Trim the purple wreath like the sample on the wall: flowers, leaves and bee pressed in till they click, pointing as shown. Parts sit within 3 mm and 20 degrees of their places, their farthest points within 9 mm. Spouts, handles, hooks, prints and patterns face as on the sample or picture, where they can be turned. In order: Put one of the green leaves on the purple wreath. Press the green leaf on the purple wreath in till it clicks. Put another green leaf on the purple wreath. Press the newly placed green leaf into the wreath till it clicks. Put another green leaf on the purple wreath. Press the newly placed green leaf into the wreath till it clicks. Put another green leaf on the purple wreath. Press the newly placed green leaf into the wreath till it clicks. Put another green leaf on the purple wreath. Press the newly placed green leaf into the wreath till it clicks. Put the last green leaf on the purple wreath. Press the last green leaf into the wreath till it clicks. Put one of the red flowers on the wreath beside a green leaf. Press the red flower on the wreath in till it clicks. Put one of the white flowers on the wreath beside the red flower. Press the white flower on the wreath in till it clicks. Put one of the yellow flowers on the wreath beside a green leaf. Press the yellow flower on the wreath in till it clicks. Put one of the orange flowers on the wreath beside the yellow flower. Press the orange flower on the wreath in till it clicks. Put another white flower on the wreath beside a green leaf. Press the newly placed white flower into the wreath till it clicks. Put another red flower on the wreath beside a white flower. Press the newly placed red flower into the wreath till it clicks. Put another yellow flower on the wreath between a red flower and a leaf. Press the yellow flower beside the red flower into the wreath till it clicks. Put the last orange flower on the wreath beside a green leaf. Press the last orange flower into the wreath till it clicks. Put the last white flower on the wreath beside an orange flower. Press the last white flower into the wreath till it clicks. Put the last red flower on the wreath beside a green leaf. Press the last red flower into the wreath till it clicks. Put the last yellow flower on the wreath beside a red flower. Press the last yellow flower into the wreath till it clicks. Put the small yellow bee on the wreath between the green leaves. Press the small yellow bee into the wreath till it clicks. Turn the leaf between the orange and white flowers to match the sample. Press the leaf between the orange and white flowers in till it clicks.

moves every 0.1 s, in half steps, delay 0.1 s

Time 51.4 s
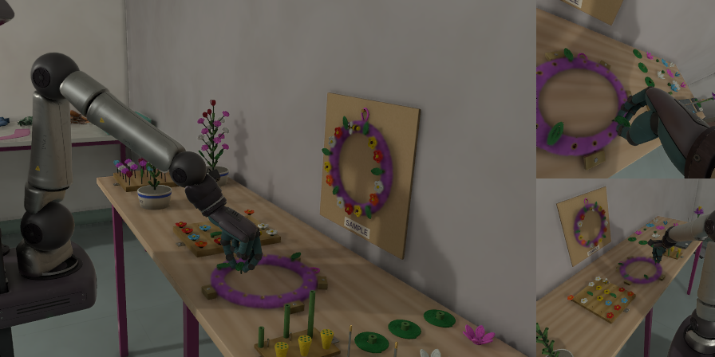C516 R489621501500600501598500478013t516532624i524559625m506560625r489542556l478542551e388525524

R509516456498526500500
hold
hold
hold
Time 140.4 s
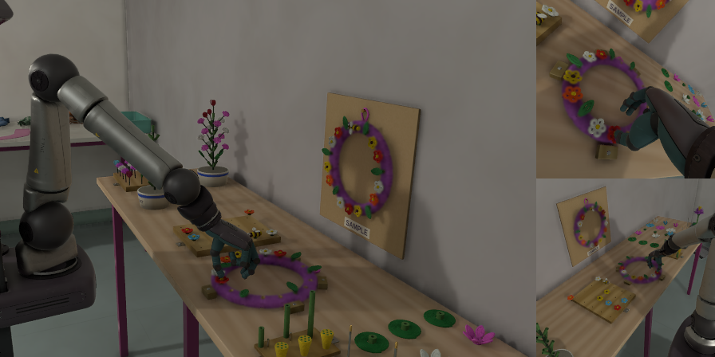C516 R485629510499600499598501520037t515521623i524572625m507573625r490540566l479539559e390526518

hold
R500512504t500501502
R500494504
R502480504
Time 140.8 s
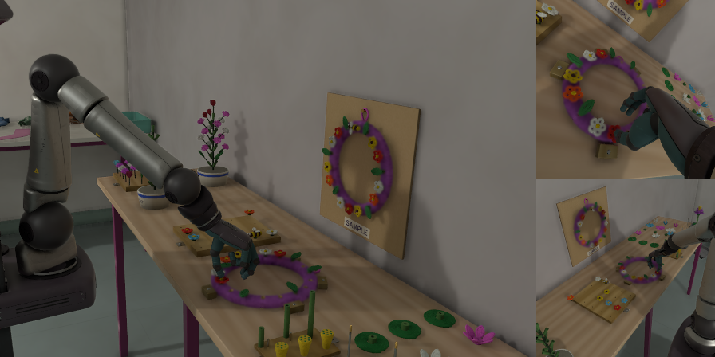C516 R484629510498600499598502520036t515522623i524572625m507573625r490540566l479539559e390526518

R500466506502498496500t500498501i500501500m500501500
R498458516500494496500
R495458532500488498500t500498499
R495468556500480498500
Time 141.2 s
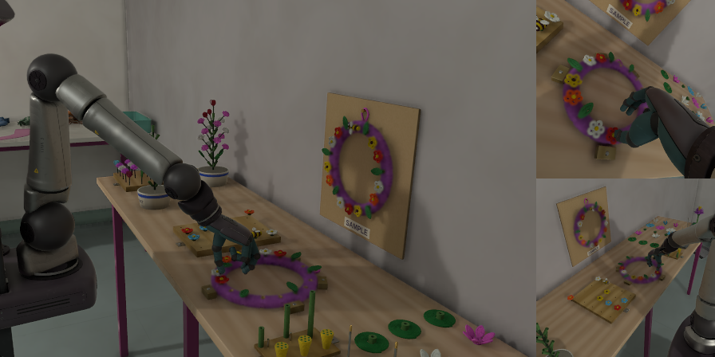C516 R485626511499600500598501521037t515521625i524573625m507573625r490540566l479539559e387525520

R492476578500472498500
R490484600500464500500
R488490616500458500500
R488494624500454500500
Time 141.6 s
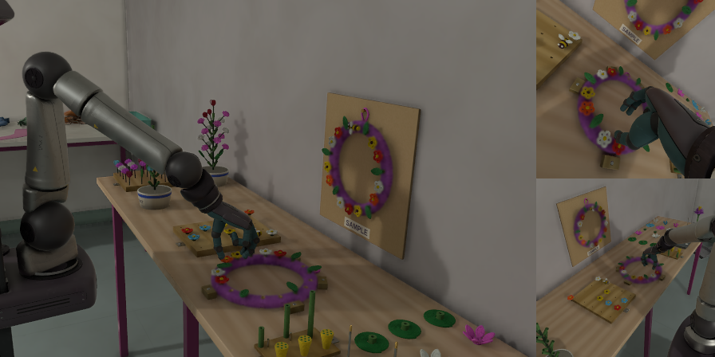C516 R484621521500600500594500534038t515520624i524573625m507573625r490540566l479539559e384525522

R488496628500452500500
R486498628502452500500
R485500630502452500500
R485500630502452500500
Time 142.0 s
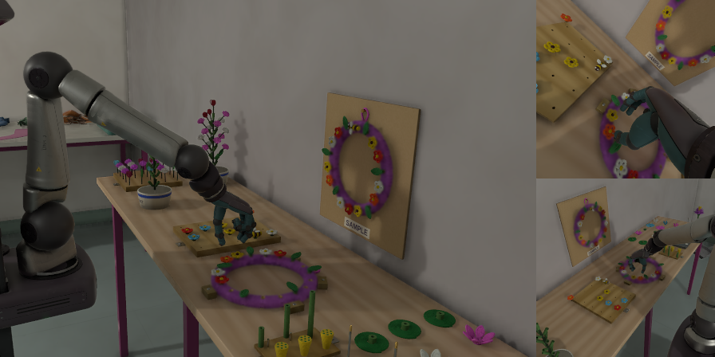C516 R482621541500600499583500556039t515520624i524573625m507573625r490540566l479539559e385525523

R485502630500452500500
R488502628500454500500
R486506628500454500500
R488508620502456500500
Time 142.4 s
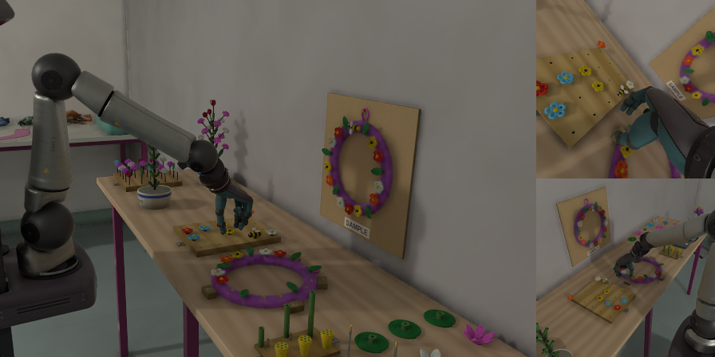C516 R480621561500600499565501576039t515520624i524573625m507573625r490540566l479539559e390525522

R488510608502460500500
R490510588502468500500
R493512566502476500500
R493510540500484500500
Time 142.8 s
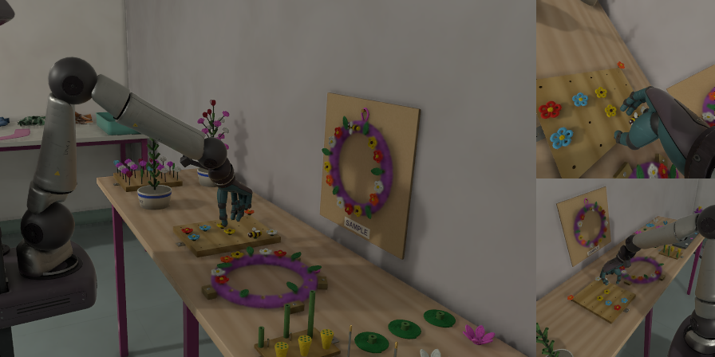C516 R478622579500600500547500588039t515520624i524573625m507573625r490540566l479539559e398527522

R498504520
hold
hold
hold
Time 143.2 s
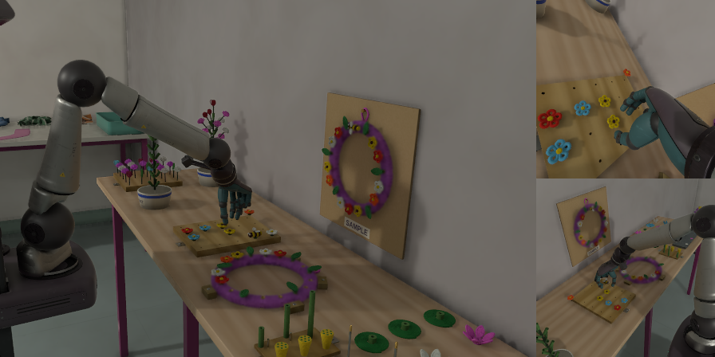C516 R478624585500600499541501591039t515520624i524573625m507573625r490540566l479539559e402528523

R498518502
R498538508502498500500
R496552508
R498554506500496500500t500505500i500495500m500495500
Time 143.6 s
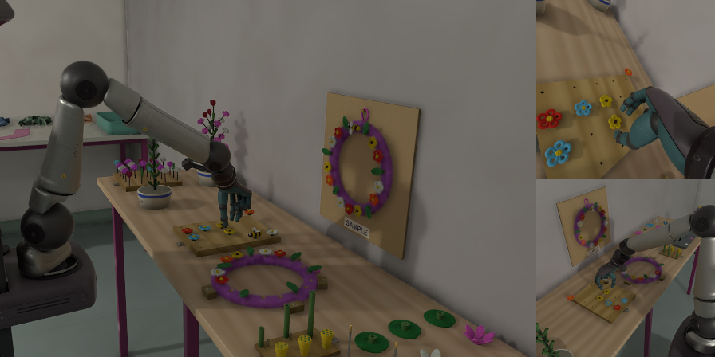C516 R478627585500600500540500592039t515520624i524573625m507573625r490540566l479539559e403529523

R498540502
R498524502t500505500m500495500
R498510500t500504500i500495500m500495500
Rt500504500m500495500
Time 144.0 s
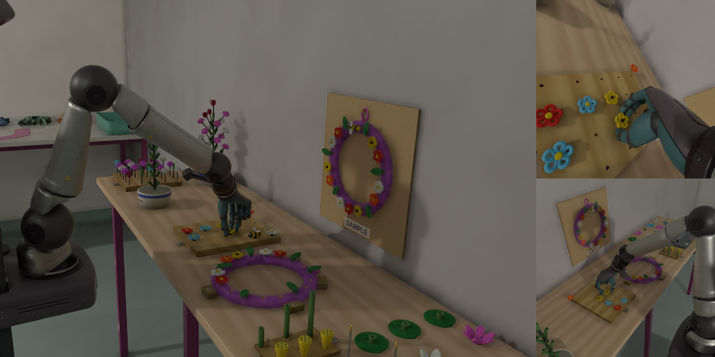C516 R478633586500600500539501592029t515525624i524569625m507568625r490540566l479539559e408531522

Rt500499500i500498500m500498500
Rt501506498i499498499r500500499
Rt501512497i499496499m499496498r500500497l500500498
Rt502517495i499494498m499494497l501500497
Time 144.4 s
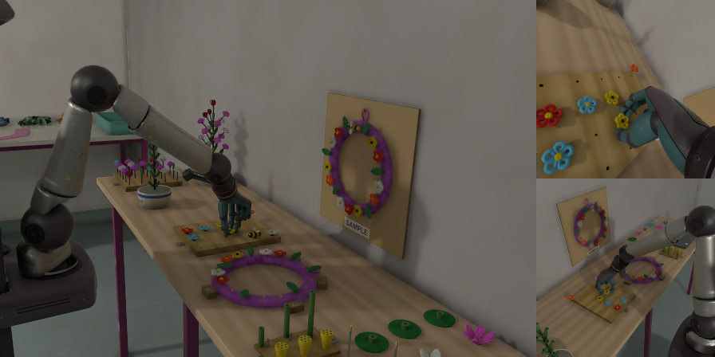C516 R478633586500600500539500592026t515525624i524567625m507566625r490540566l479539559e408531522

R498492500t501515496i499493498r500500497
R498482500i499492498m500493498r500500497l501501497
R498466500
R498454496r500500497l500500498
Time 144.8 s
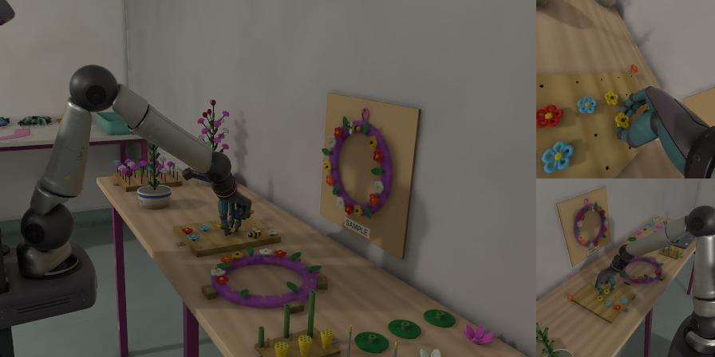C516 R478633586500600500539501592024t515527624i524567625m506566625r490540562l479540556e408531522

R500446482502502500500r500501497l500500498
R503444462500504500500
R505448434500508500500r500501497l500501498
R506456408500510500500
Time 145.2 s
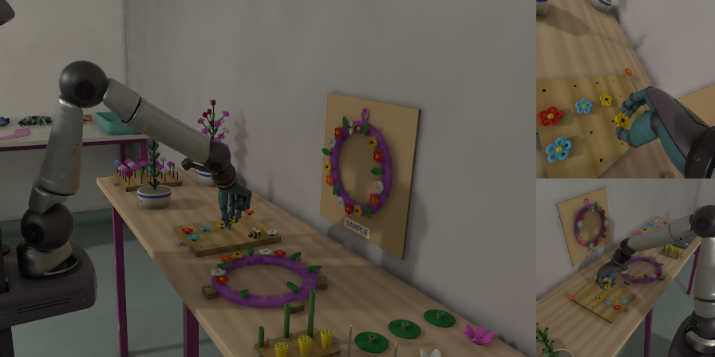C516 R478624583500600500540500592024t515527624i524567625m506566625r490541559l479540553e403529522

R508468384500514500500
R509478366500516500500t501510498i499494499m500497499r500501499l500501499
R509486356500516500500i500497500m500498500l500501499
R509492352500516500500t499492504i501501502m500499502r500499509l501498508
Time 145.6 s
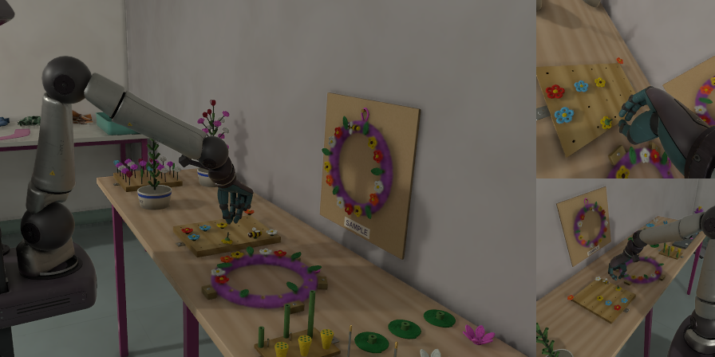C516 R479619566500600500547500588002t516541620i523559623m506559623r490542557l478541552e395526521

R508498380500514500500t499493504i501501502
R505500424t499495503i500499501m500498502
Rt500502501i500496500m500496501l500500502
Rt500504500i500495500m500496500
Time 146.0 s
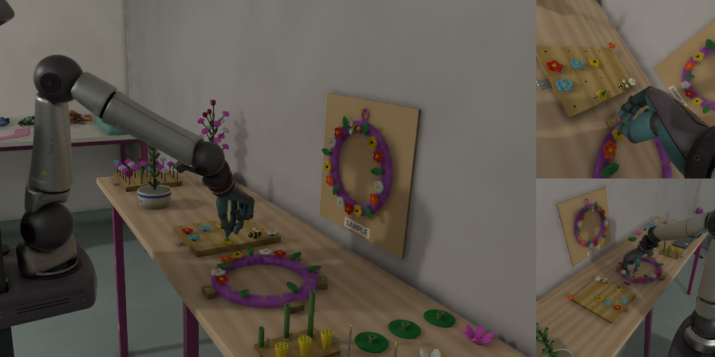C516 R481619549500600500552500585009t515535624i524559625m506558625r490540565l479539559e391526519

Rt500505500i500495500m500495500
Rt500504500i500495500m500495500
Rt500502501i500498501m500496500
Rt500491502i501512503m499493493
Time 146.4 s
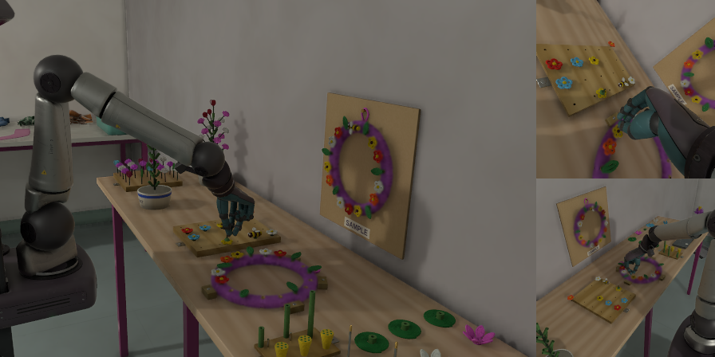C516 R481619547500600500553500585000t515540624i524553626m506551626r490540566l479539560e391526519

Rt500478503i498532503m499487477
Rt500457500i496540500m500490460
Rt501462499i494536497m501499458
Rt500470496i495525495
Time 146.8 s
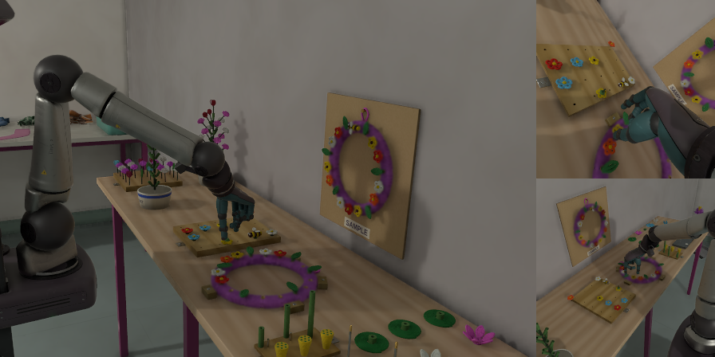C516 R481619547500600500553500585037t515510628i522587629m505538593r490540566l479539560e391526519

Rt500484496i495513496
Rm500502497
hold
Ri499502499
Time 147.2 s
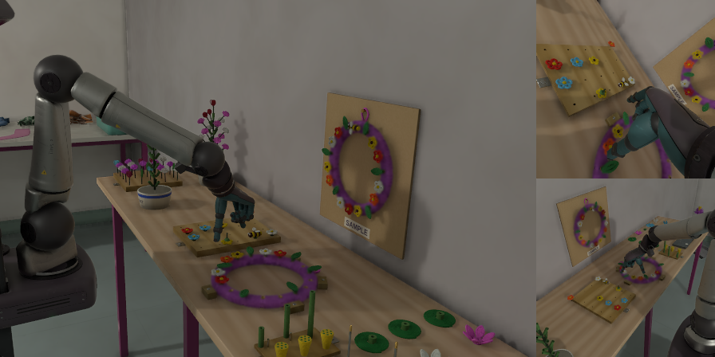C516 R481619547500600500553500585070t515488623i516603625m506543574r490540566l479539560e391526519

Rt500506501i499497501
R498500508506506504500t500516501i499488501
R498502518514514512500t500516499i500488500
R497504526520522518500t500513494i500490497
R497506530524526520500t500511488i500491489
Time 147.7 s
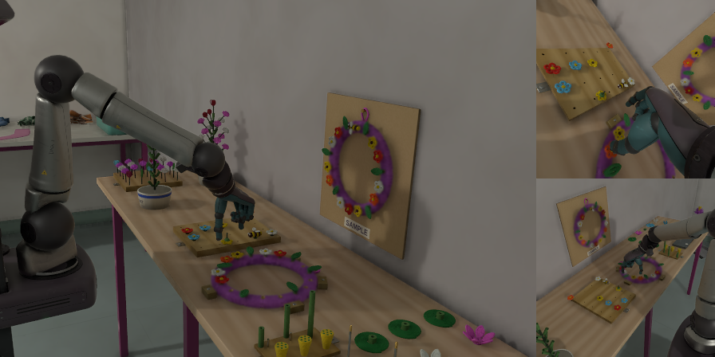C516 R480619549497600504556499583049t515503623i515590626m506544574r490540566l479539560e392526519

R497506530524528522500t501511485i501489483
R497508532524528522500i501490485
R497506532524528522500t500506493i500497492
R497506532524528520500t500502498i500500499
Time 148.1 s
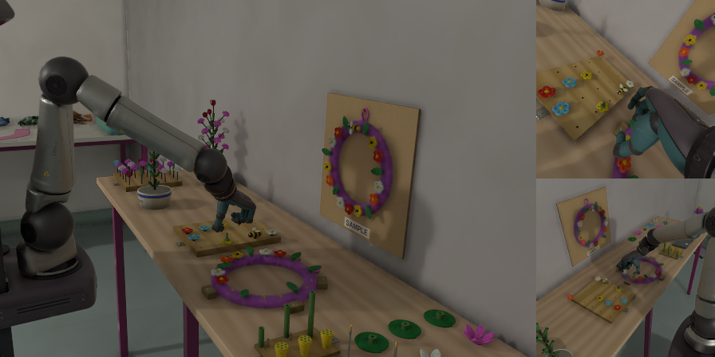C516 R480620555486598517568496573030t516516608i516577608m506544574r490540566l479539560e394527518

R497506530524528520500t500502499i500498500
R497508530524526520500
R497508530526526523500
R497508532526526523500
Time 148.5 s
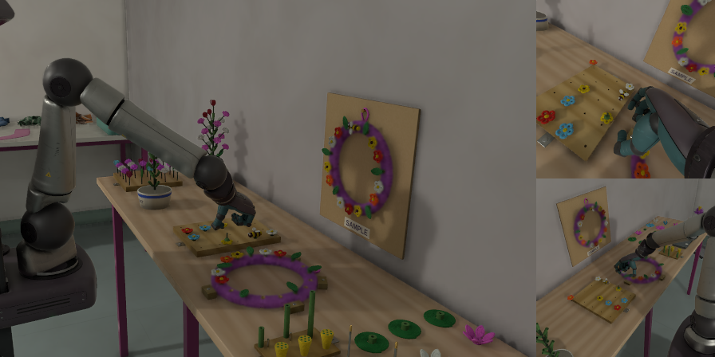C516 R479621560479592532579496562027t516518607i516576608m506544574r490540566l479539560e397527517

R495508532524528522500
R495508532524528520500
R493514526518522516500
R494522518
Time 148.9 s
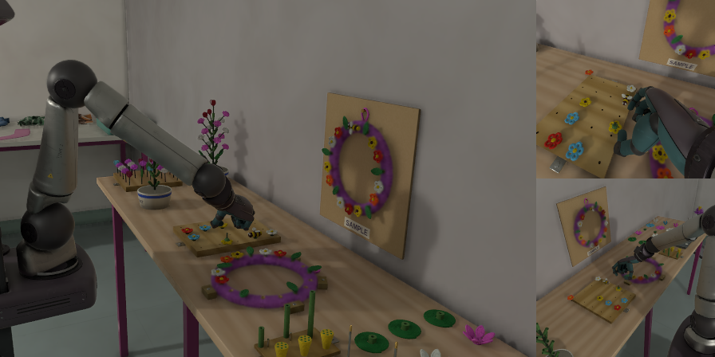C516 R479622566474584547587499549026t516518607i516575608m506544574r490540566l479539560e399528516

R494530514
R492534512
R494526508
hold
